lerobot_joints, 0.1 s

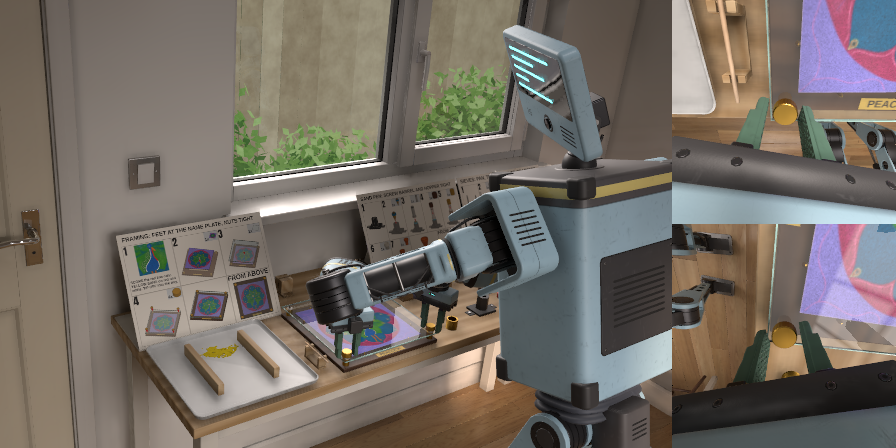R joints 51 1 -62 85 32 -101 132, 390 34 50, 0 0 -100, 93 36 0, 35. L joints 63 59 -77 107 62 -74 -143, 388 319 52, 0 0 -100, -21 -98 0, 35. Torso joints 484. Base. Camera -863 1279 1051, 75 -54 -38, -55 -83 8
{"right_j1.pos": 51.2, "right_j2.pos": 1.2, "right_j3.pos": -61.7, "right_j4.pos": 85.2, "right_j5.pos": 32.2, "right_j6.pos": -101.0, "right_j7.pos": 132.2, "right_grip.pos": 31, "left_j1.pos": 63.3, "left_j2.pos": 59.2, "left_j3.pos": -77.4, "left_j4.pos": 107.2, "left_j5.pos": 62.3, "left_j6.pos": -74.0, "left_j7.pos": -142.6, "left_grip.pos": 31, "t1.pos": 484.2, "forward.pos": 0.0, "left.pos": 0.0, "turn_left.pos": 0.0}

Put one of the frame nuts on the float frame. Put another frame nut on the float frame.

{"right_j1.pos": 55.6, "right_j2.pos": 3.1, "right_j3.pos": -67.3, "right_j4.pos": 85.1, "right_j5.pos": 38.2, "right_j6.pos": -98.2, "right_j7.pos": 108.4, "right_grip.pos": 31, "left_j1.pos": 60.3, "left_j2.pos": 58.7, "left_j3.pos": -73.5, "left_j4.pos": 107.0, "left_j5.pos": 61.6, "left_j6.pos": -75.5, "left_j7.pos": -115.0, "left_grip.pos": 31, "t1.pos": 484.3, "forward.pos": -0.2, "left.pos": -0.1, "turn_left.pos": 0.0}
